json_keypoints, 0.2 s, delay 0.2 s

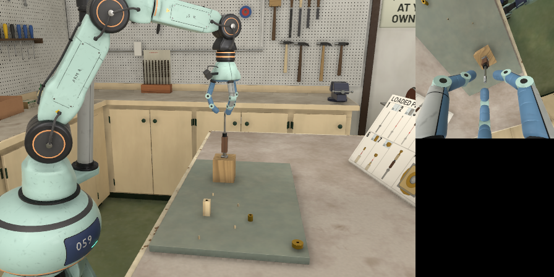R 372 345 1177, 0 -2 -100, -69 72 -2, 36, tips 0 -26 146, 22 13 147, -22 13 146. Base. Camera 753 -739 1397, -36 89 -27, 93 38 0
{"arm": {"points": [371.2, 347.1, 1296.7, 390.9, 324.7, 1177.2, 352.3, 364.9, 1176.3], "thumb": [0.0, -26.3, 146.5], "index": [22.4, 12.8, 146.6], "middle": [-22.2, 12.5, 146.2]}, "base": [0.0, 0.0, 0.000]}

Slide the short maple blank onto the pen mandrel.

{"arm": {"points": [381.9, 288.1, 1316.6, 398.6, 264.5, 1196.8, 364.2, 308.2, 1196.3], "thumb": [0.0, -25.9, 146.4], "index": [22.8, 13.0, 146.7], "middle": [-22.3, 12.4, 146.3]}, "base": [0.0, -0.2, 0.000]}
